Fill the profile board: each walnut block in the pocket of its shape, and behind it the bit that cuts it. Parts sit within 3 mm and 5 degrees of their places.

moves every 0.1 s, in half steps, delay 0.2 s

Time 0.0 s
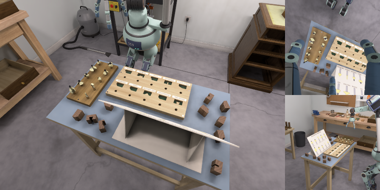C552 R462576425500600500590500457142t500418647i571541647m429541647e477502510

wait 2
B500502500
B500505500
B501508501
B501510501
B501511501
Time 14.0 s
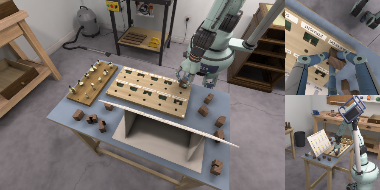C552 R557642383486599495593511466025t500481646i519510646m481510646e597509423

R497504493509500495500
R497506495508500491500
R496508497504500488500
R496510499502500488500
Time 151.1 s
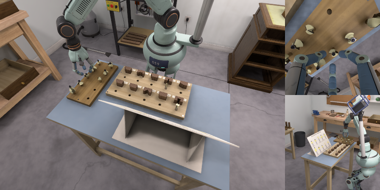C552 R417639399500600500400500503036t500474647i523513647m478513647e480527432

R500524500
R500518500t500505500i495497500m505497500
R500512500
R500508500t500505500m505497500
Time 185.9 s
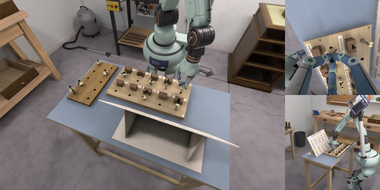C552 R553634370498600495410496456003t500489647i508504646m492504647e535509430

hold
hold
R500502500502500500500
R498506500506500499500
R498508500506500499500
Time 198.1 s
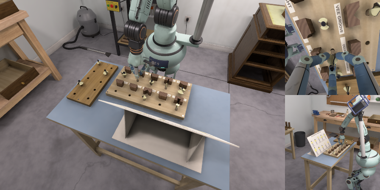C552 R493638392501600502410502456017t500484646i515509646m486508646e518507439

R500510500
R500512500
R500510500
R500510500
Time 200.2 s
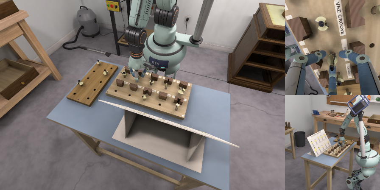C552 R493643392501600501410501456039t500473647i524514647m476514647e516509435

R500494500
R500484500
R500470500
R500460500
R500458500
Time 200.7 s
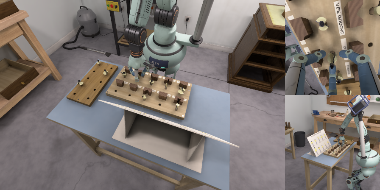C552 R493640392501600501410501456039t500473647i524514647m476514647e518507438

R498466502t500498500i501501500m498501500
R486484510
R472498522
R454506535i501500500
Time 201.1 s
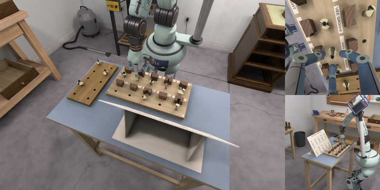C552 R492633393501600501410501456041t500471647i524514647m475514647e520505443

R434508544
R411508548
R393508545500500502500
R383510533
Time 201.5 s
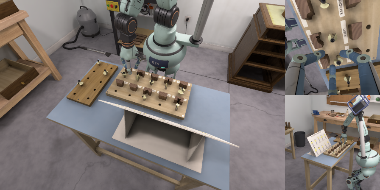C552 R478634402501600501410502456042t500471647i525514647m475515647e516506443

R381510521
R393510509
R417506499499500504500
R440504494
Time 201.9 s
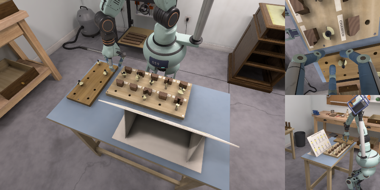C552 R453636406502600501410502456042t500471647i525514647m475515647e503511439

R461504493
R480502497
hold
hold
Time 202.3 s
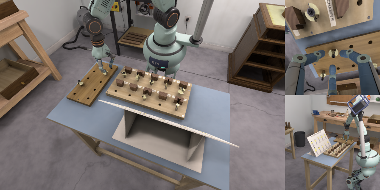C552 R444637405500600500410500456042t500471647i525514647m475515647e498514437

hold
R500510498
R500520498
R500530498
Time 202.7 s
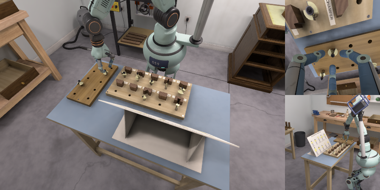C552 R444638405500600500410500456042t500471647i525514647m475515647e497514437

R500536500
R500532500
R500524500t500505500i495498500m504497500
R500516500
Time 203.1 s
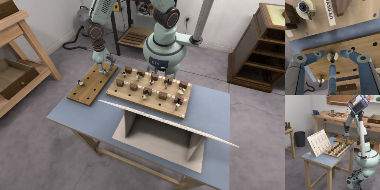C552 R444644405500600500410500456042t500471647i525514647m475515647e494517434

R500510500t500505500i495497500m504497500
Rt500505500i496497500m505498500
Rt500505500i496497500m505498500
Rt500505500i495497500m505498500
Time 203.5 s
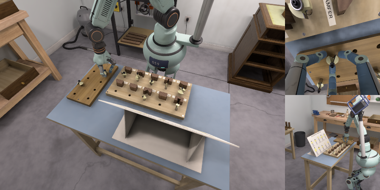C552 R444647405500600500410500456031t500476647i520512647m479512647e493518434

Rt500505500i495497500m505497500
Rt500505500i495497500m504497500
Rt500502499i496498498m503498498
Rt500506497i491495495m508495495
Rt500510494i486492491m513492492
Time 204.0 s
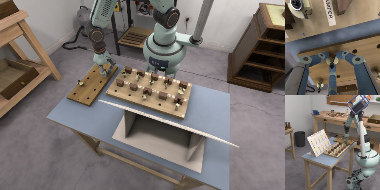C552 R444647405500600500410500456023t500481647i517510648m483510648e493518434

Rt500510496i488493494m512493494
Rt500507497i491495496m509495496
hold
hold
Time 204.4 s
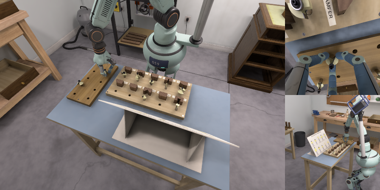C552 R444647405500600500410500456020t500482646i515509646m484509646e493518434

hold
R500494500
R500488500
R500482500
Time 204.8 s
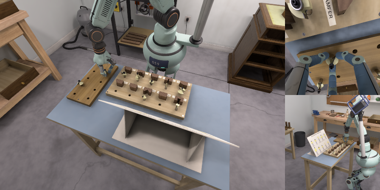C552 R444646405500600500410500456021t500482646i515509646m484510646e493518434

R500478500
R500472500
R498472498t500508496i490494495m511494495
R498482486500502500500t500509496i489493494m512493494
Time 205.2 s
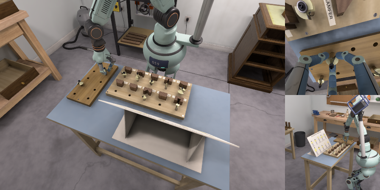C552 R444642405500600500410500456021t500482646i515509646m484510646e495516435

R501494472t500510495i487493493m513492493
R503500456500504500500
R506500440500506500500
R516500426500508500500
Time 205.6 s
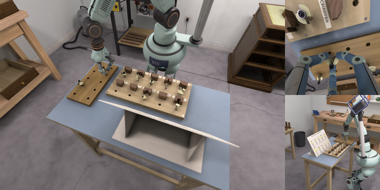C552 R444639399500600500409500458020t500482646i515509646m484510646e496516434

R530502416498510500500
R546502418498510500500
R554500428498508498500
R556500442498508498500
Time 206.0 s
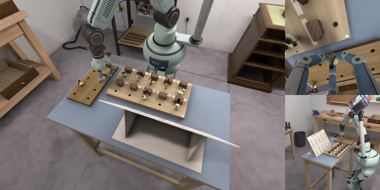C552 R451640382500600500407500464020t500482646i515509646m484510646e498519427

R552500458498506500500
R538500476498504500500
R525500486
R513500494500502500500
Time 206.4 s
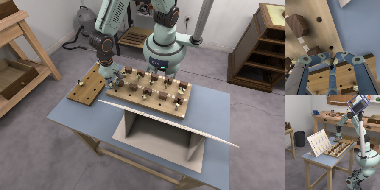C552 R462640373500600500405500469020t500482646i515509646m484510646e502519424

hold
hold
hold
R498502498502500500500
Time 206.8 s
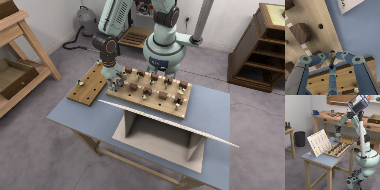C552 R463640372500600500405500469020t500482646i515509646m484510646e503519424

R499506494510500502500
R501508494514500502500
R501508496
R500508498
R500510500
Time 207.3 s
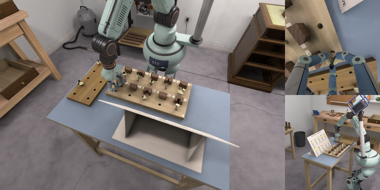C552 R463641371499600506405501470020t500482646i515509646m484509646e502522421

R500510500
R500510500
R500510500
R500510500
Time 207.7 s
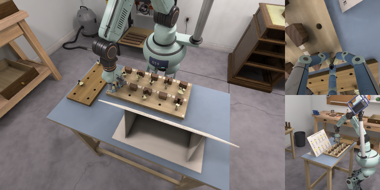C552 R463643371499600506405501470020t500482646i515509646m484509646e501523420

R500512500
R500510500
R500508500
R500506500
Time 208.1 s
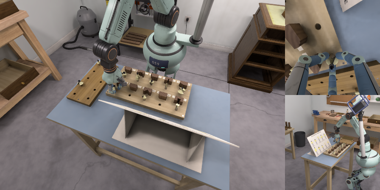C552 R463646371499600506405501470020t500482646i515509646m484509646e501524419

R500504500
Ri488492493m514493493
hold
hold
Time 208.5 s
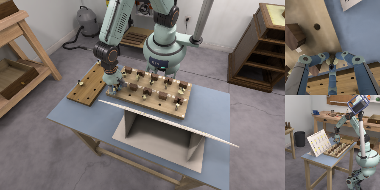C552 R463647371499600506405501470020t500482646i515509646m484509646e500524418

R500500500t500506497i492495496m509495496
Rt500502499i498499499m502499499
Rt500499500i501501500m499501500
Rt500497500i503502500m497502500
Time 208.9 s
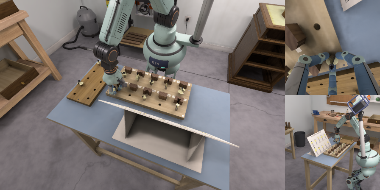C552 R463647371499600506405501470021t500482646i516508646m484510646e500524418

Rt500493500i506504500m494503500
Rt500490500i509506500m491505500
Rt500492500i507504500m493504500
Rt500496500m496502500
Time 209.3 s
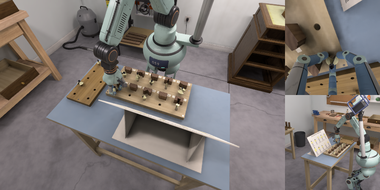C552 R463647371499600506405501469030t500477646i520511646m480512646e500524418

hold
hold
R500494500
R500488500
R500480500
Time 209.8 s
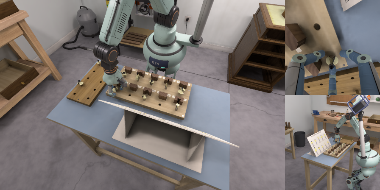C552 R463647371499600506405501470042t500471646i525514646m475515646e500524419

R500472500
R500466500
R497462504t500504500i496498500m504498500
R491466515500498498500
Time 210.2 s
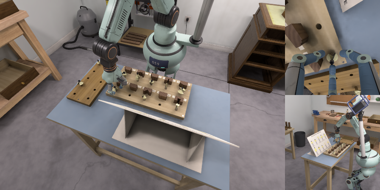C552 R463642371499600506405501469042t500471646i525514646m475515646e502521421

R483474530500496498500m504498500
R471486550500494500500
R458494570498490500500t500505499i493496498m506496498
R447498589498488500500t500501500i498499500m502499500
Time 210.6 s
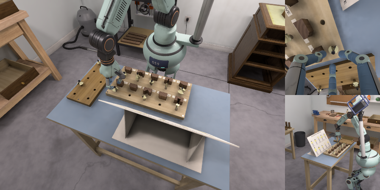C552 R460635376499600506405501468035t500474646i522512646m478513646e503518426

R439500601498486500500t500505498i493496497m507496497
R436500607498484500500t500499501i503502501m498501501
R438500607498484500500i503502501
R437498609498486500500
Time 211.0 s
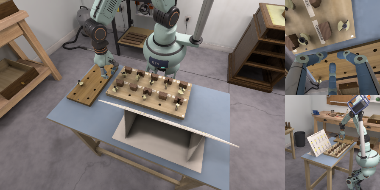C552 R448635395500600503409501458025t500478645i517510645m483510645e499514435

R438498607498486500500
R444500592498488500500
R456502572500490500500
R467510551500492500500
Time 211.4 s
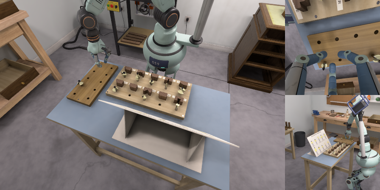C552 R434635418500600501414501449031t500476647i521512646m480512646e493514442

R480516533500494502500
R491512517
R497506506
hold
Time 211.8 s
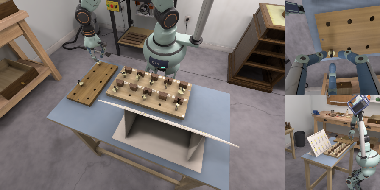C552 R428637428500600499417500444032t500476647i521512646m480512646e489515445

R500500500
hold
R500508500
R500518498
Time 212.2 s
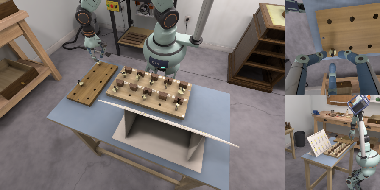C552 R428637428500600500417500444032t500476647i521512646m480512646e489515445

R500528498
R500534500
R500532500
R500524500t500505500i496498500m504498500
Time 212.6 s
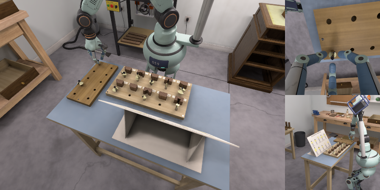C552 R428643428500600500417500444032t500476647i521512646m480512646e486517443

R500514500
R500508500t500505500i496498500m504498500
Rt500505500i496498500m504498500
Rt500505500i496498500m504498500
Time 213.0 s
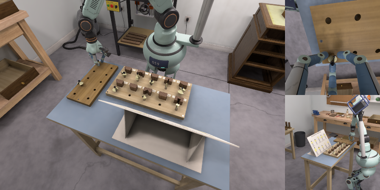C552 R428646428500600500417500444024t500481647i518510646m483510646e484519442

Rt500505500i496497500m504497500
Rt500505500i496497500m504497500
Rt500503498i497498498m503498498
Rt500507496i492495495m508495495
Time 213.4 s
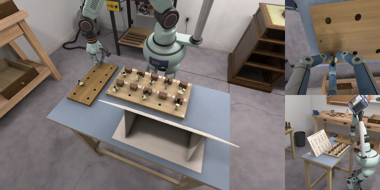C552 R428646428500600500417500444017t500485647i515509647m486508647e484519442

Rt500510494i487492492m513493492
Rt500511494m513492492
Rt500510495
hold
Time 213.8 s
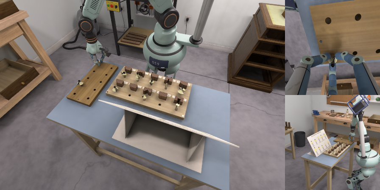C552 R428647428500600500417500444014t500486646i514508646m487508646e484519442

hold
R500494500
R500488500
R500482500
R500476500
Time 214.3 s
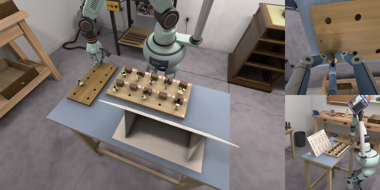C552 R428646428500600500417500444014t500486646i514508646m487508646e485519443

R500470500
R502464498i487494493m512492493
R514460488500502498500
R528456476
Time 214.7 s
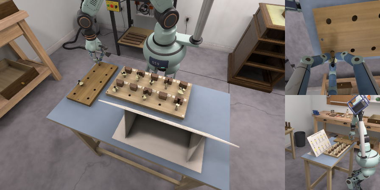C552 R428640428500600500417500444014t500486646i514508646m487508646e489516444

R545460461500504500500
R561466447500506500500
R578482434500506500500
R590496424500508498500
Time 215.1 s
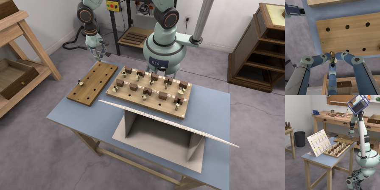C552 R436631422500600500416500446014t500486646i513508646m487508646e499511444

R597500419500508498500
R599500417498508500500
R598502419498508500500
R597502419498508498500
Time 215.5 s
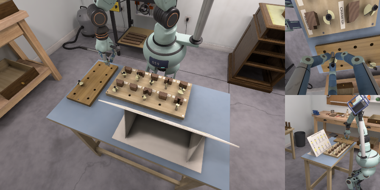C552 R455630406500600501413500451014t500486646i513508646m487508646e509508442

R597500415498508498500
R597500415498510498500
R597502417498510498500
R599502415498508498500
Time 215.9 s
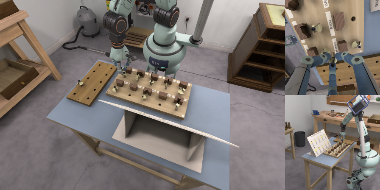C552 R477630388499600501410500457014t500486646i513508646m487508646e515508438

R599502415498508498500
R599504417498508498500
R599512415498508498500
R595524418498508498500
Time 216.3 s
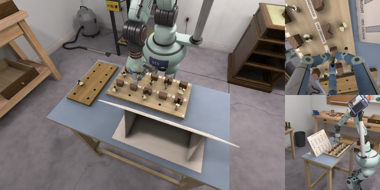C552 R498630371500600501407500463014t500486646i513508646m487508646e520510431

R580534432498508498500
R566536444498506498500
R549532459
R531522473498502500500
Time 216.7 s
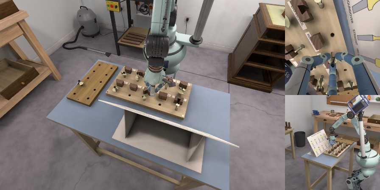C552 R518636356500600501405500468014t500486646i513508646m487508646e524517419

R514510486
hold
R500502500498500498500
hold
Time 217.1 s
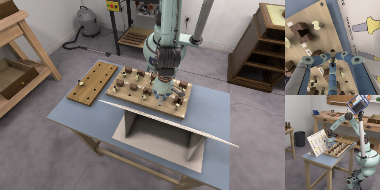C552 R524639351500600500405500469014t500486646i513508646m487508646e525519416

R500500500
R500500500
R500504498501500504500
R503508496503500509500
